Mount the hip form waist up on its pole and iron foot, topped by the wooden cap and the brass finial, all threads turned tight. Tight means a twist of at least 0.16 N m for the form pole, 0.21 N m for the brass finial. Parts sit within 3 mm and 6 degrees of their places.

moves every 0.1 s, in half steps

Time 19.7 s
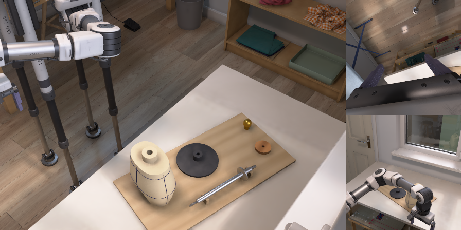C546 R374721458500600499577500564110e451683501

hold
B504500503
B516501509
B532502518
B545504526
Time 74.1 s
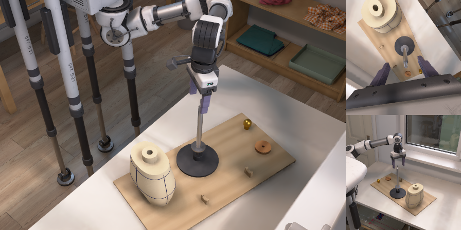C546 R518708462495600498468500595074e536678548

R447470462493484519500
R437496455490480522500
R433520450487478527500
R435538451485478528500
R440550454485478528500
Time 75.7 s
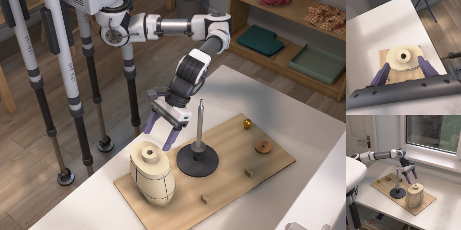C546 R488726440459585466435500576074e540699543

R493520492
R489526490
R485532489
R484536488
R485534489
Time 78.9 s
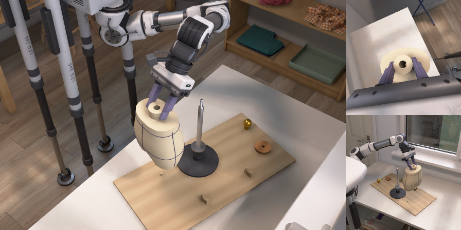C546 R490695440460585466435500576045e537685539

R520392514
R521392517
R523396517
R529406523
R538420527
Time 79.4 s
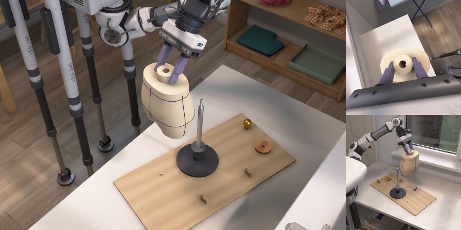C546 R496668446460585466436500576045e531672538

R551442537
R562462547
R572482554
R574498555
R565506549
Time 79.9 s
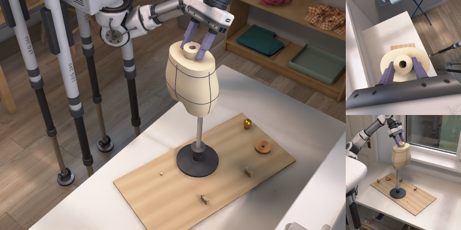C546 R514662459460585466435500576045e532671546

R554508541
R537508529
R523506517
R510502507
hold
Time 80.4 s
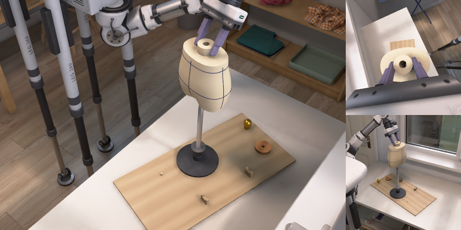C546 R521664464460585466435500576045e534673551

hold
R500500500
R501504503
R501508503
R502508501
R502508501
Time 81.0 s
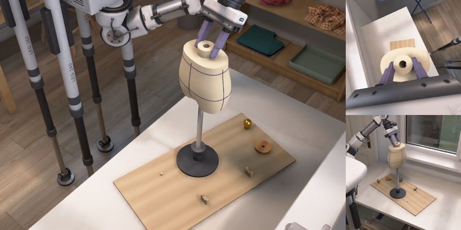C546 R521666464460585466435500576045e535675552

R501510503
R501510503
R500510500
R500508500
R500508500
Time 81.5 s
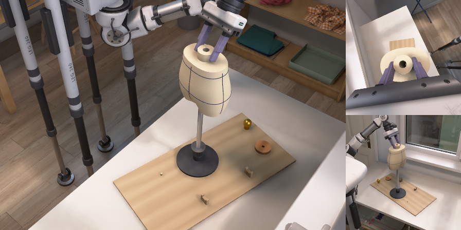C546 R521669464460585466435500576045e536677553

hold
hold
hold
R499502502
R499510502
R502524501
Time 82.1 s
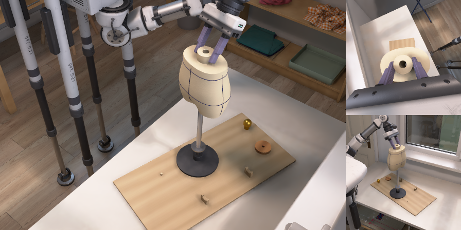C546 R521671464460585466435500576045e536678554

R500538500
R500558500e511534523
R500574500
R500592500
R500600500
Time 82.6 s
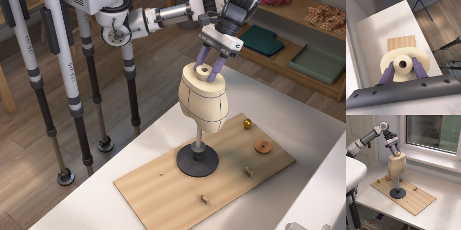C546 R521688464460585466435500576045e540688559

R499602502
R499600502
R500592500
R500578500
R500558500
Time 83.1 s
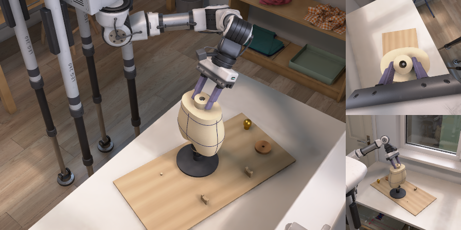C546 R521714464460585466435500576045e541704565

R500540500
R499522502
R500510500
hold
hold
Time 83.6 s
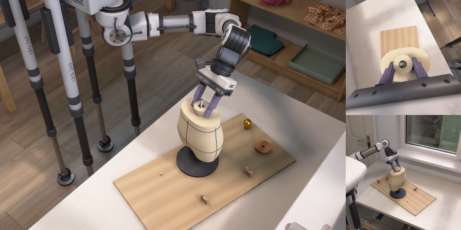C546 R521720464460585466435500576045e542708566

R500498500
hold
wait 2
R500500500500500500519
hold
hold
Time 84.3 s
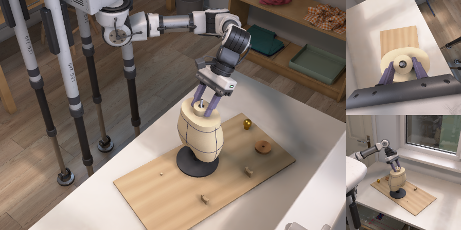C546 R521720464460585466435500576046e541708566

hold
hold
hold
R500498500500500500512
R500490500
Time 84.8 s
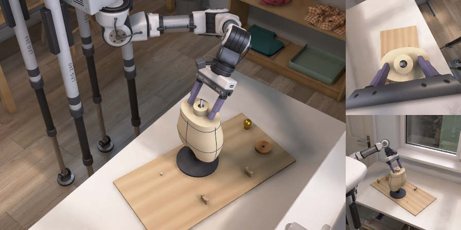C546 R521719464460585466435500576076e542708566

R502478501500500500506
R504460502
R514448502501498498500
R531446506504494495500
R550454511505492494500
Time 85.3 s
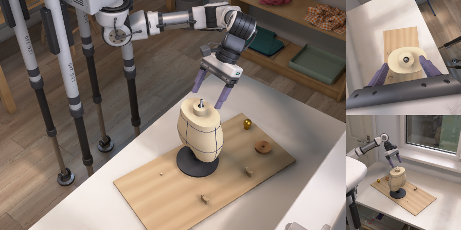C546 R526708465463586466433500574082e541701564

R573468515508490493500
R589486518510486489500
R599504520512484488500
R602522522513482486500
R594540520515482487500
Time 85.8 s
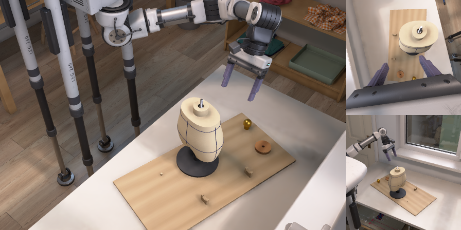C546 R550708470476593471424500565082e540693564

R582558519515482487500
R566576516515484487500
R555590515515482487500
R547600513516482490500
R542606513516482490500
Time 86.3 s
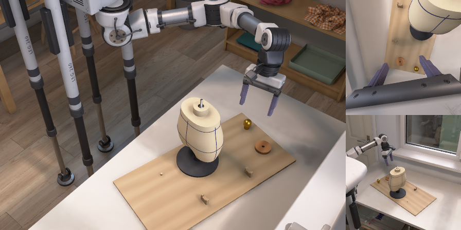C546 R566730474489598482414500551082e541697565

R541608513516482490500
R541606513516484490500
R539602512517484492500
R534594512515484492500
R528578511512486493500
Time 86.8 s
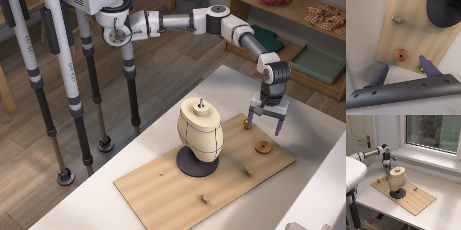C546 R576757477498600495407500538082e542705563

R523558508509490495500
R515540505507494499500
R508524502505496498500
R504510502
hold
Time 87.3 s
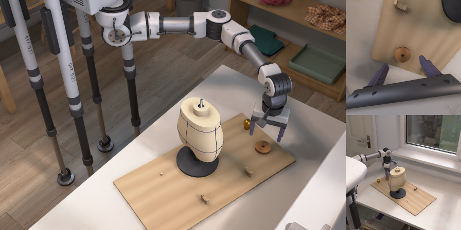C546 R579765478500600500406500533082e542708560

hold
hold
R501506498
R501516498
R500528500
R500534500
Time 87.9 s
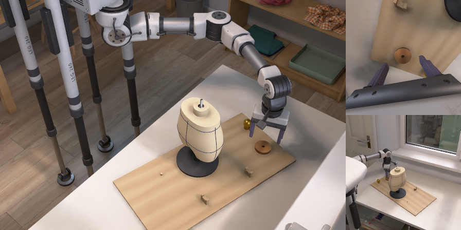C546 R579768478500600500406500533082e542709560

R500540500
R503542499
R503538499
R500532500
R500522500
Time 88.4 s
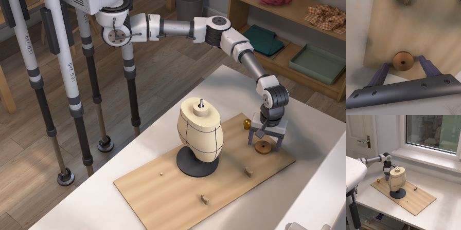C546 R580778477500600500406500533082e542714560

R500514500
hold
hold
R500500500500500500465
hold
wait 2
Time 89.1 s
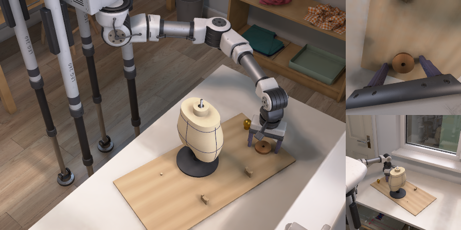C546 R580780477500600500406500533082e542715560

hold
hold
hold
hold
hold
R500500500500500500492
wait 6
R500490500
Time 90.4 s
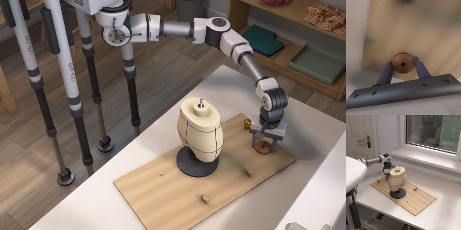C546 R580780477500600500406500533053e542715560

R500476500
R497456501
R496440500500496500500
R490420498500490500500
R485404495500484500500
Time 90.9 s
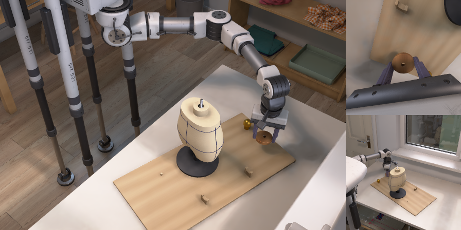C546 R578764477500600500404500529053e542709560

R478396494500478500500
R470394493499474502500e497452496
R466394493499470502500e496452494
R464394492500466500500e494450493
R465392490500466500500
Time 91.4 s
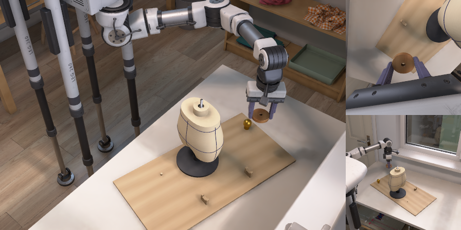C546 R570736475501600499400501502053e541695560

R465394490502466501500
R464396492502466501500
R460400492500466500500
R451412492499466502500
R440428496499466502500
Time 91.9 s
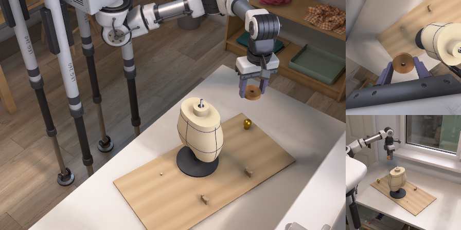C546 R558710473500600499404500470053e537680557

R428450497500466500500
R416468500502466501500
R404486501501468503500
R401498504501470503500
R412504503500472500500
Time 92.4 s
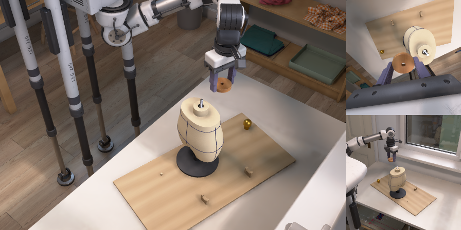C546 R534704474500600500417500444053e534672560

R428506502500478500500
R451504501499484502500
R471502502501490503500
R486500502
hold
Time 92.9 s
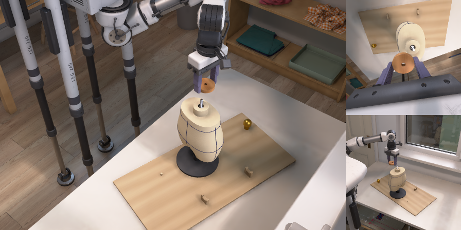C546 R525705474500600500424500435053e533669561

R500500500
hold
R501502498
R499502493
R495502487
R493504477
R490506469
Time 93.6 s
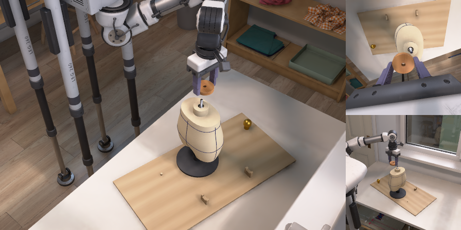C546 R524705472500600500424500435053e533669559

R491508467
R490510469
R493508477
R497506488
R498502495
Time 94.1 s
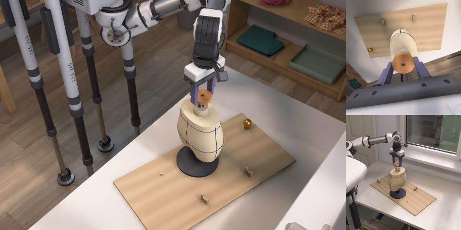C546 R522708465500600500424500435053e533669552

hold
hold
hold
R500504500
R500508500
R502510501
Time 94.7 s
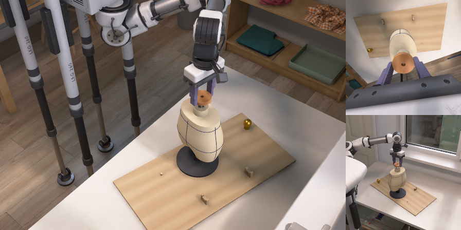C546 R522708464500600500424500436053e533670552

R502512501
R500512500
R500512500
R500512500
R500512500
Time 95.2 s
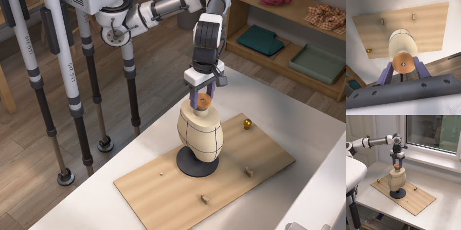C546 R522711465500600500424500435053e533671553

R500512500502500501500
R500512500
R500512500
R500512500
R500510500
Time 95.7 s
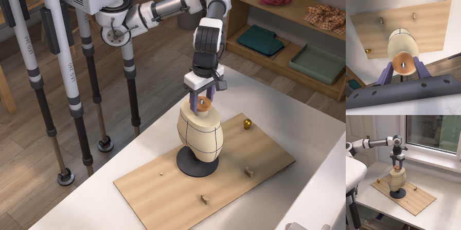C546 R522715465499600501424500435053e534672552

hold
R500504500
hold
hold
R500500500500500500500
hold
hold
hold
R500500500500500500517
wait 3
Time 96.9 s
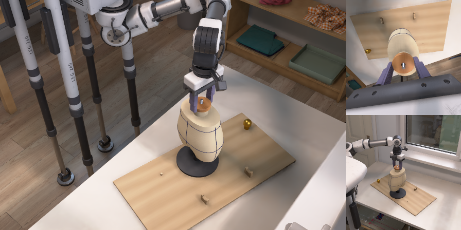C546 R522715465500600500424500435057e534672553

hold
hold
R500498500500500500486
R500490500
R504480502
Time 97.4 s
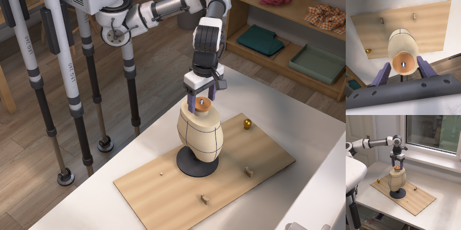C546 R522713465500600500424500435067e534672553

R510472507500498500500
R521468517500494500500
R535466530500490500500
R550472539500486500500
R565484550500484500500
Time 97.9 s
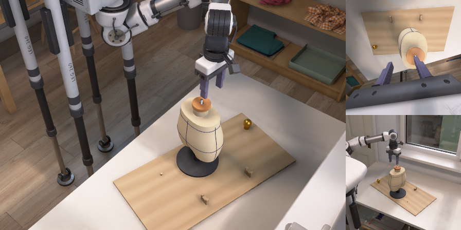C546 R531706472500600500429500429056e533669558

R574498559500480500500
R577510563500478500500
R576522560500478500500
R567538554500478500500
R557554547500478500500
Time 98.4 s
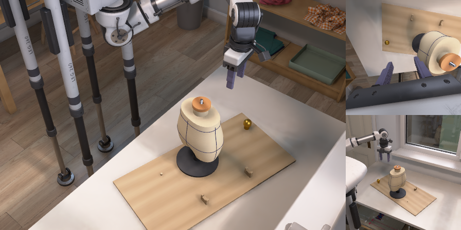C546 R550711487499600500445499417056e533672573

R548570538501478498500
R540584532501478498500
R535594528500478500500
R534600527500478500500
R532600526500478500500
